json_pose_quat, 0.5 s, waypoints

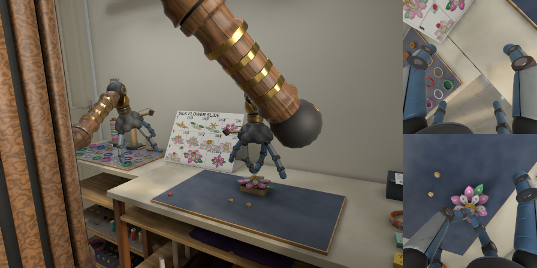R 650 -204 106, 0 0 -100, 96 -30 0, 6, tips 0 -12 179, 127 0 171, 1 13 179, -127 0 172. L 582 354 144, 34 0 -94, 0 -100 0, 195, tips 0 110 179, 110 0 179, 0 -110 179, -110 0 179. Base. Camera -298 -603 470, 81 55 -21, 55 -83 -4
{"right": {"position": [0.650, -0.204, 0.106], "rotation": [0.001, -0.805, -0.593, 0.000], "gripper": 0.006, "thumb": [0.000, -0.012, 0.179], "index": [0.127, 0.000, 0.171], "middle": [0.001, 0.013, 0.179], "ring": [-0.127, 0.000, 0.172]}, "left": {"position": [0.582, 0.354, 0.144], "rotation": [0.001, -0.985, 0.001, -0.173], "gripper": 0.195, "thumb": [0.000, 0.110, 0.179], "index": [0.110, 0.000, 0.179], "middle": [0.000, -0.110, 0.179], "ring": [-0.110, 0.000, 0.179]}, "base": [0.000, 0.000, 0.000]}

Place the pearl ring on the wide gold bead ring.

{"right": {"position": [0.651, -0.205, 0.095], "gripper": 0.000, "thumb": [0.000, -0.008, 0.176], "index": [0.126, 0.000, 0.172], "middle": [0.000, 0.006, 0.176], "ring": [-0.126, 0.000, 0.172]}}
